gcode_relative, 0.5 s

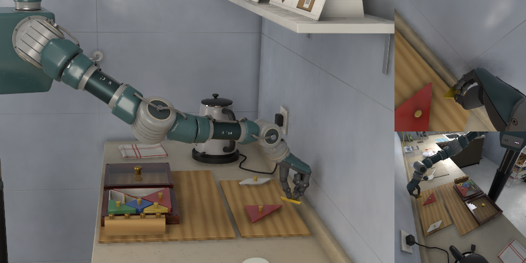R 730 -316 84, 1 0 -100, 100 1 1, 4, tips 15 37 124, 24 59 126, 6 52 125, -10 42 56, -22 42 51. Base. Camera -150 -1790 744, 35 90 -27, 93 -36 2

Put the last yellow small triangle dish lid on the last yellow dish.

G91 G1 X-18.2 Y8.3 Z6.4 A-0.3 B0.4 C-2.0 S0.0
M100 (thumb) -1.0 -0.9 0.0
